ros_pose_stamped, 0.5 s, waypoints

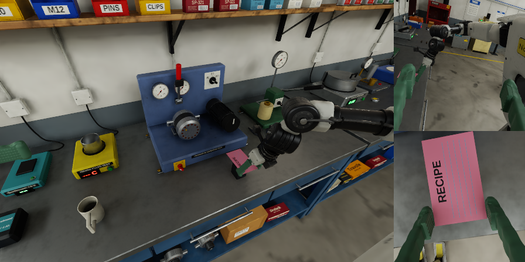R 487 -420 21, 36 0 -93, 0 -100 0, 75. L 377 158 390, -17 -98 -9, -98 16 8, 124. Camera 140 -35 590, 72 -31 -62, -40 -92 0
right_pose: {position: {x: 0.4873, y: -0.4203, z: 0.0208}, orientation: {x: 0.983, y: 0.000, z: 0.182, w: 0.001}}
right_gripper: {position: 0.0754}
left_pose: {position: {x: 0.3771, y: 0.1581, z: 0.3904}, orientation: {x: 0.496, y: -0.544, z: 0.415, w: 0.534}}
left_gripper: {position: 0.1240}

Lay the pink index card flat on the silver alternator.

right_pose: {position: {x: 0.5288, y: -0.3989, z: 0.1409}, orientation: {x: 0.983, y: 0.000, z: 0.182, w: 0.000}}
right_gripper: {position: 0.0730}
